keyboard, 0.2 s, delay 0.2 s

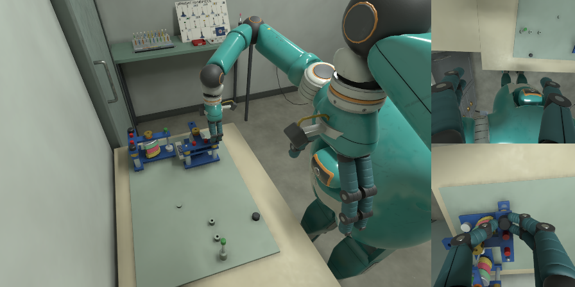R -21 577 698, 0 100 0, 28 0 -96, 16, tips 0 -16 145, 12 16 146, -12 17 147. L 155 302 248, 0 100 0, -30 0 95, 126, tips 0 75 145, 12 -74 147, -12 -74 147. Base. Camera 707, -2 66 75, 100 2 0

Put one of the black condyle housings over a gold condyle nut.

R> z9 thumb 0 -2 0 index 0 1 0 middle 0 2 0
